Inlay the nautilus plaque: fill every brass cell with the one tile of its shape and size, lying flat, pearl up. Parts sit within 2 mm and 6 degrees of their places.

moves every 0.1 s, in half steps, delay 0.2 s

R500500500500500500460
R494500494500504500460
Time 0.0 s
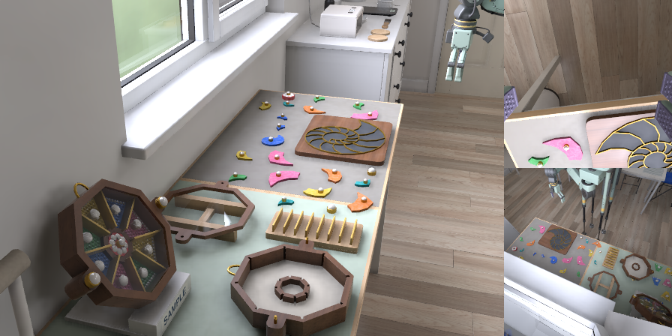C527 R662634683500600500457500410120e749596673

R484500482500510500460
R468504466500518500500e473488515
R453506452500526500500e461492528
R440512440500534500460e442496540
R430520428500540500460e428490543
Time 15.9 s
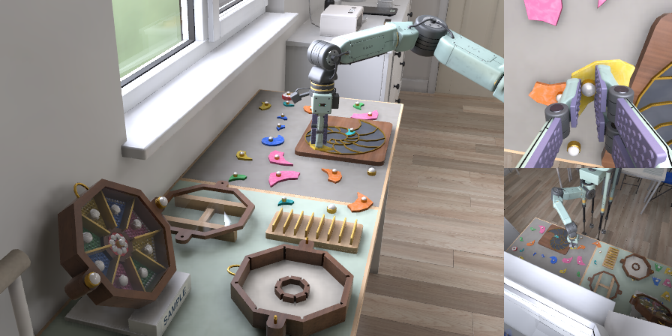C527 R552663633500600500528500596013e634599671

R503512592500574500500
R503516579500566500500
R503520566502554499500
R502524546502536499500
R500524527500522500500
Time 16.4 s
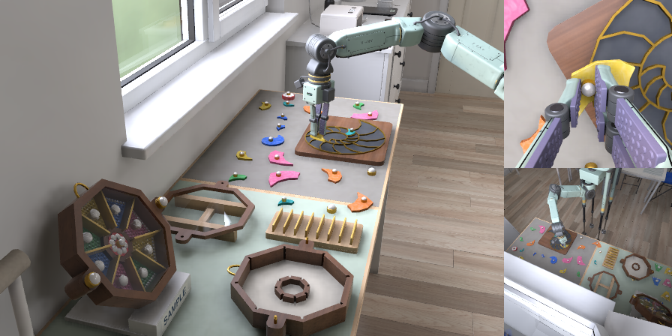C527 R552666654500600500577500564013e640599677

R499514511501510502500
hold
hold
R500500500
hold
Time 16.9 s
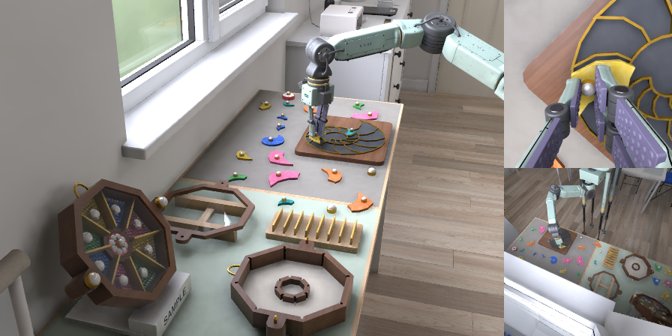C527 R553670659500600501585500552013e641600678

R502506499
R502514499
R502518499
R500516500
R500514500
R500512500
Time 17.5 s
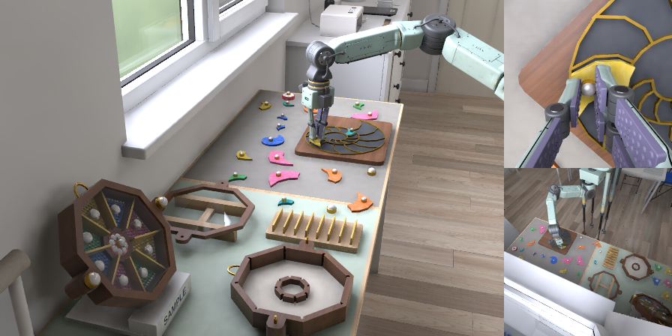C527 R553673659500600500585500553013e641602678

R500510500
R500508500
hold
hold
hold
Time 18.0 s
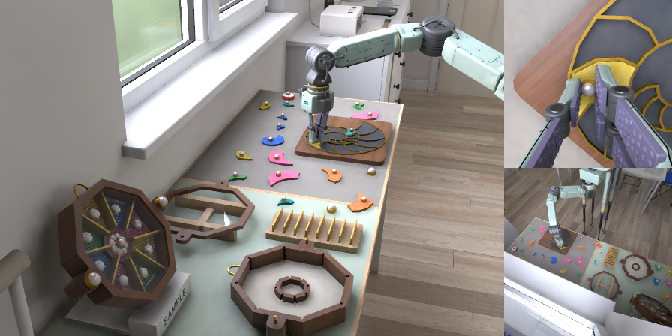C527 R553676659500600501585500553013e640603679

R500500500499500498510
R500500500499500498507
hold
hold
hold
hold
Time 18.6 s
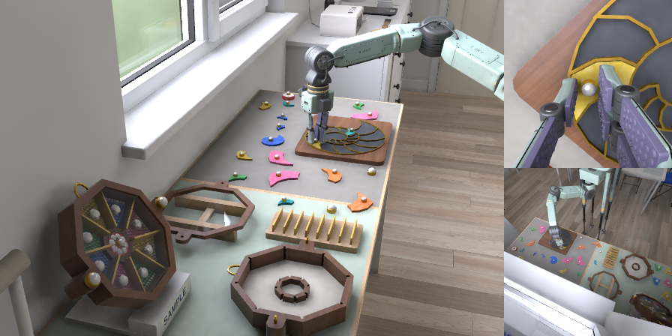C527 R553676659500600500585499553020e640603678

R500486500
R501472496500500500510
R505460482
R508458461
R514468432500498500500e499494496
R519478410e493508498
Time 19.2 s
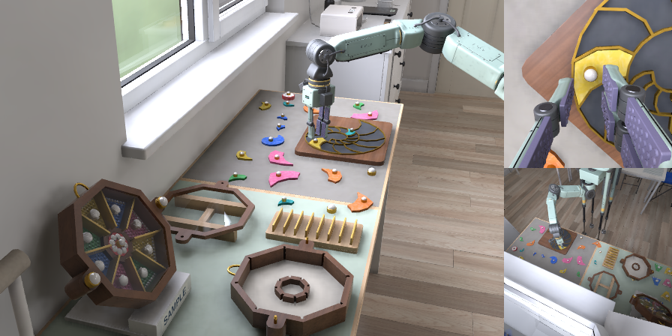C527 R554668655500600500585500553030e641599677

R522490400498498501500
R521498398500498500500
R521508398500498500500
R521518403499496498500
R516528421
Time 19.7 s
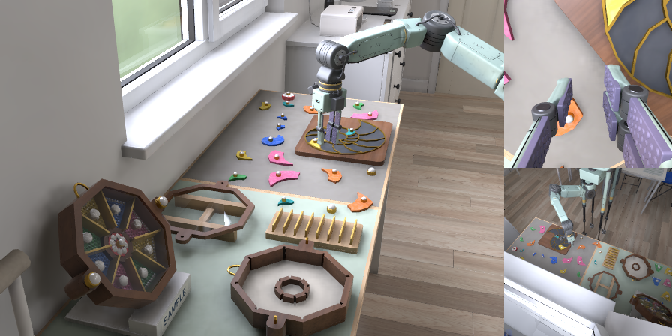C527 R560667626500600501584500555030e637598674

R514534439
R507532464498500501500
R505528482
R503516495
hold
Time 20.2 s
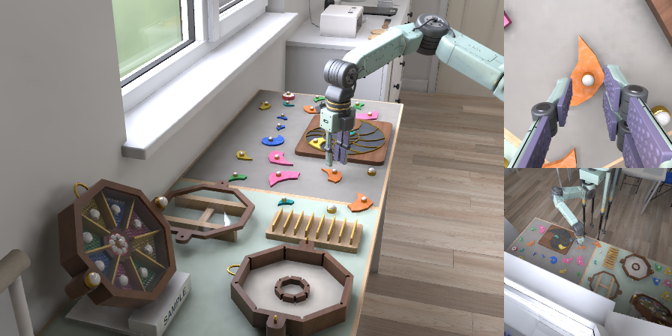C527 R562674615500600500583500555030e632600670

hold
R498510501
R498520501
R500522500
R500518500
R501512502
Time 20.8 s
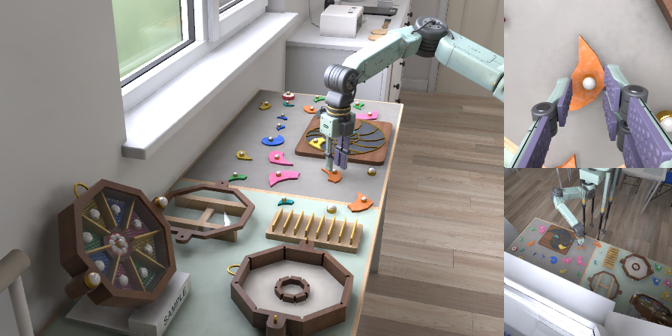C527 R562677615500600500583500556030e632602671

R501508502
hold
hold
R499500498500500500470
hold
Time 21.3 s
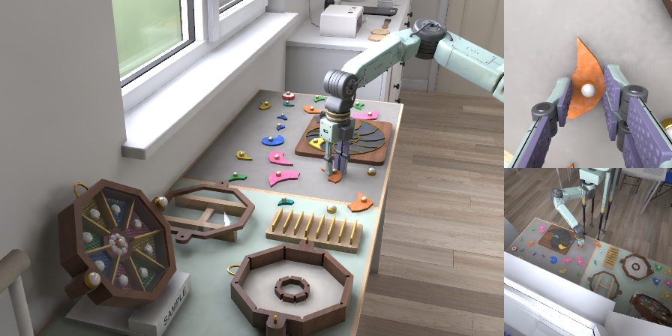C527 R562680615500600500583500556030e632603671

R500500500
hold
hold
hold
hold
hold
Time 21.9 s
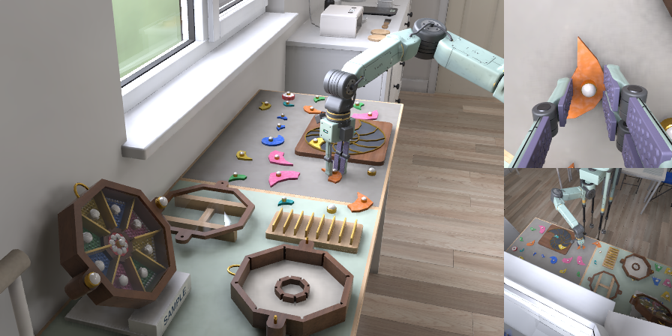C527 R562680615500600500583500556020e632603671

hold
hold
hold
hold
hold
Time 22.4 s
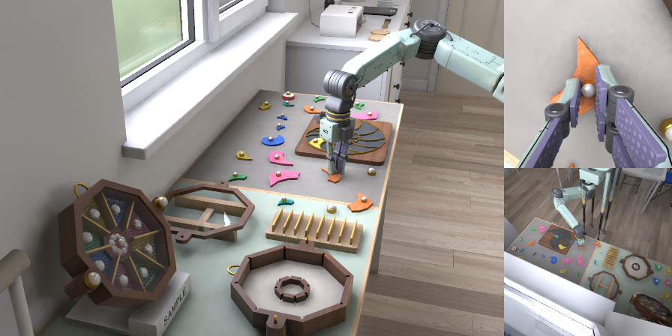C527 R562680615500600500583500556013e632603671

hold
R500482500
R500464500
R499446504500492500500
R500440506500480500500e506500506
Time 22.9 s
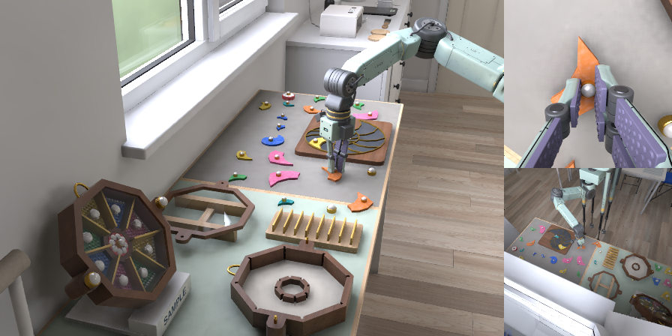C527 R562675615500600500583500556013e632601670

R499454515500458500500e505522515
R498476526500438500500e506526517
R499488530500428500500
R499490530502424499500
R499492528502424499500
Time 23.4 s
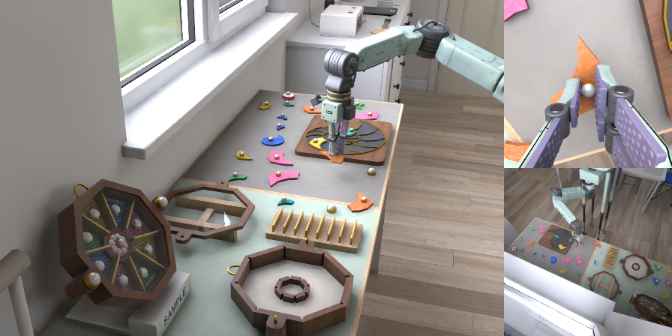C527 R562666620500600500552500585013e635604674

R499496530500424500500
R500496532500422500500
R499496530500424500500
R499498528500426500500e509504510
R499500530500424500500e512502511
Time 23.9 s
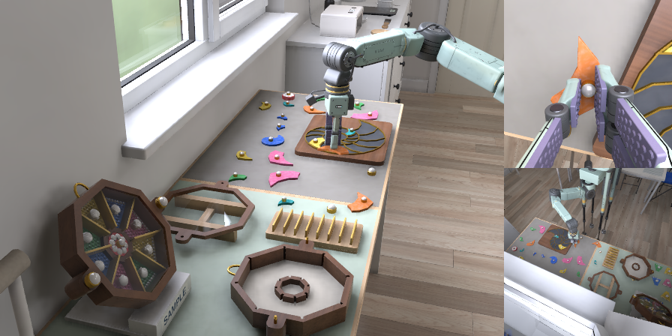C527 R562664628500600500486500599013e637607677

R499498530500424500500
R499500528500424500500
R499502530500422500500
R499502530500424500500
R499502530500424500500
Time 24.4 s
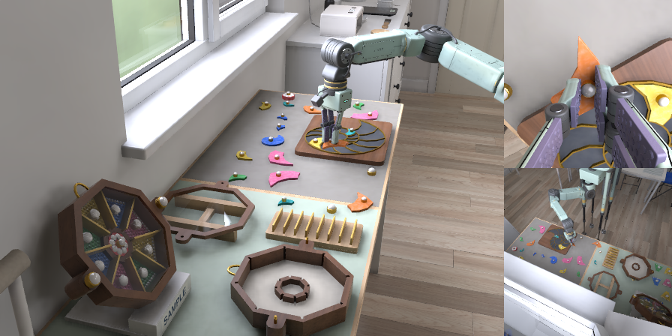C527 R562664635500600500425500566013e640609680

R499504530500424500500
R499506530500422500500
R499506528500424500500
R499508528502424499500
R499510530503426501500
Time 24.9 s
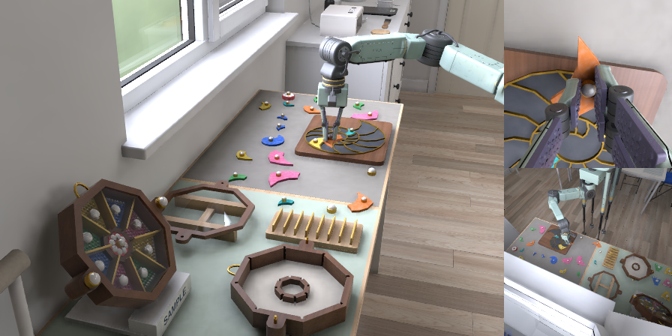C527 R561666643500600499400500502012e642613683

R500512525500434500500
R501514521500446500500
R501514515500462500500
R501514508500476500500
R499510504500486500500
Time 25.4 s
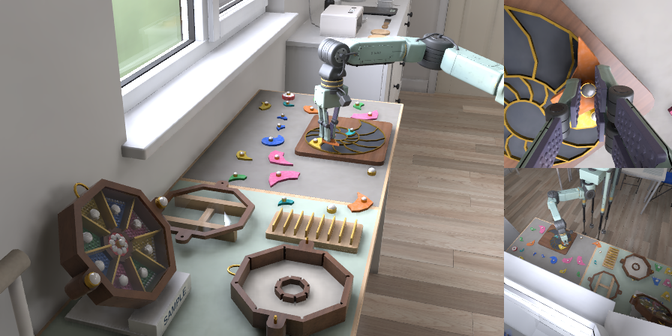C527 R561669650500600500414500448012e644616685

hold
hold
hold
R501506497
R501514497
R500518500
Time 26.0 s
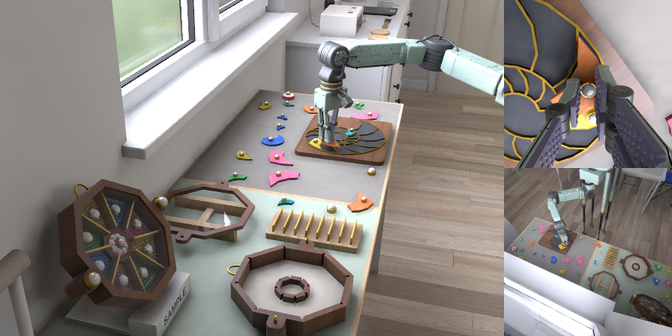C527 R561671650500600500417500445012e644617685

R500516500
R500512500
R500510500
R500510500
R500510500
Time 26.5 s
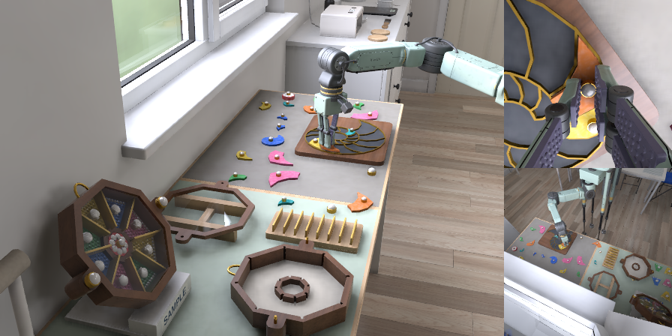C527 R561674650500600500417500445012e644619685

hold
R500502500
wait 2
R500502500500500500510
R500502500500500500507
hold
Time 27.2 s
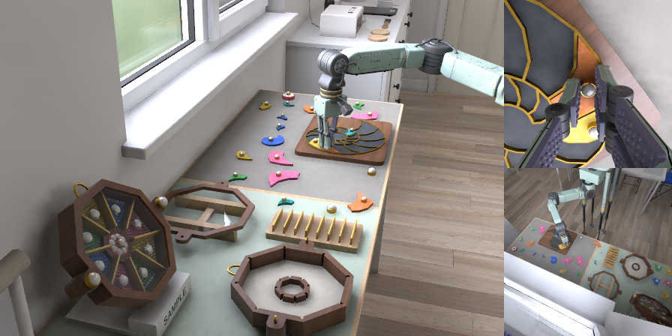C527 R561676650500600500417500445013e644620685

hold
hold
hold
R500484500
R501468496500500500510
R505458475500504500500
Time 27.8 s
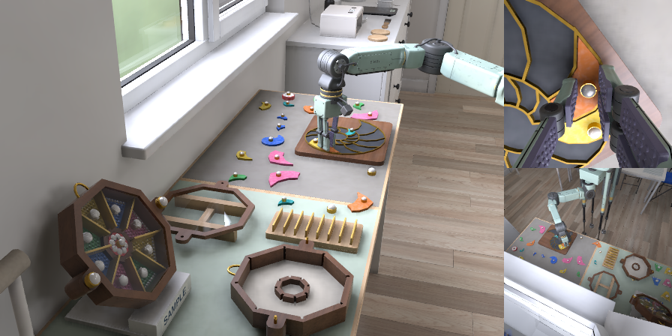C527 R561676650500600500417500445020e644619685

R511460450500508500500
R516468419500512500500
R520480399500514500500
R522488388500516500500
R525496384500516500500
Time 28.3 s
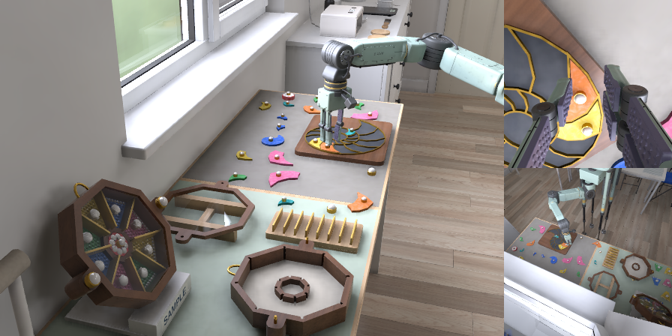C527 R564666637500600500413500451030e641614682

R524498387499516498500
R523500385497516499500
R523502385498518501500
R523504389500518500500
R522510388500516500500
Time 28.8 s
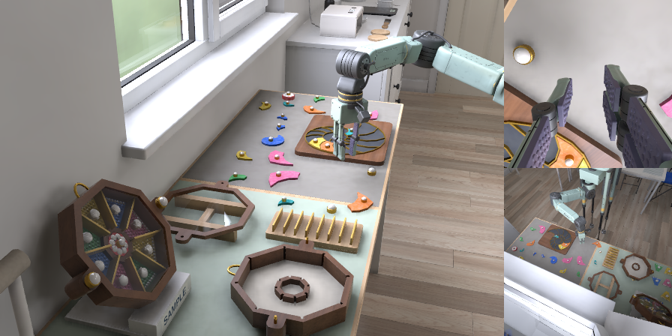C527 R570665607500600500407500464030e630611672

R521518392498516501500
R519526412498514501500
R515532430497510499500
R507532456500506500500
R503528478500504500500e487522487
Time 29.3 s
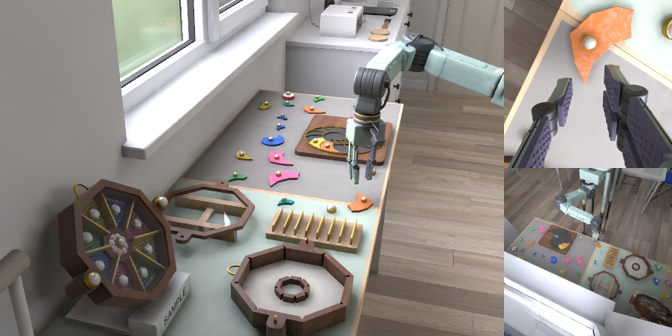C527 R575670580500600500402500478030e619611658

R503516491e495516497
R501506497
hold
hold
R501510502
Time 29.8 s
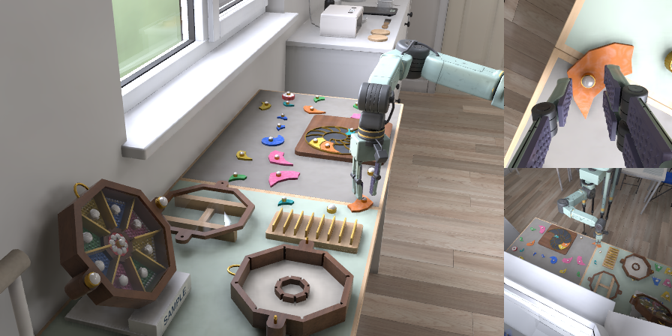C527 R576675575500600500402500480030e617613655

R501518502
R501522502
R500518500
R500514500
R500508500
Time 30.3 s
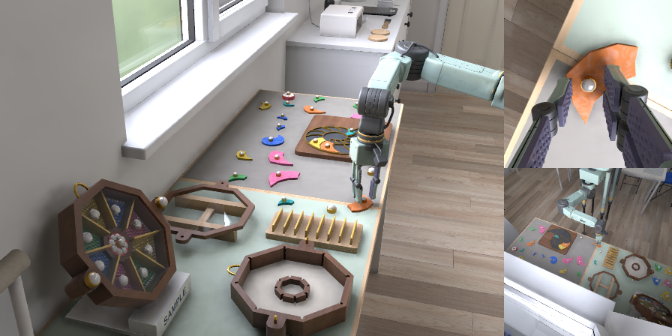C527 R576679575500600500402500480030e617615656

hold
hold
R500500500500500500470
hold
hold
hold
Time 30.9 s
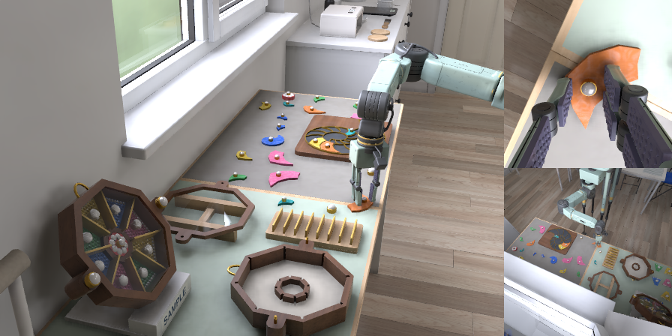C527 R576680575500600500402500480026e617616656

hold
hold
hold
hold
hold
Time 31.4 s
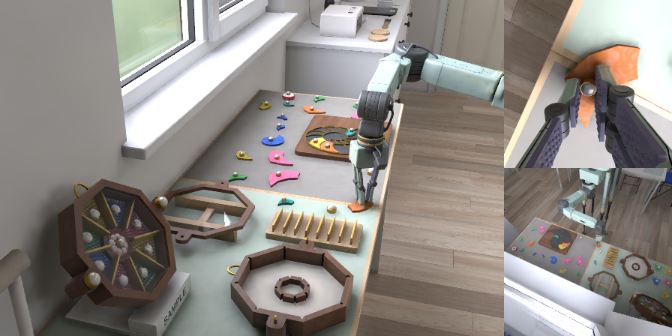C527 R576680575500600500402500480013e617616656

hold
R500484500
R500464500
R500444506500504500500
R502434520500512500500
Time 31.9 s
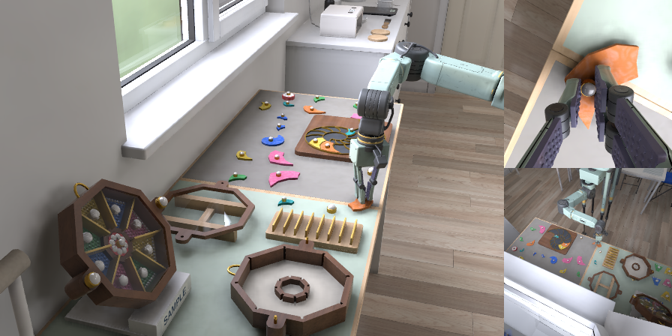C527 R576676575500600500402500480013e617614656

R508442556500532500500
R513462592500554500500
R516478615499566498500
R517488616499566498500
R517494616500566500500
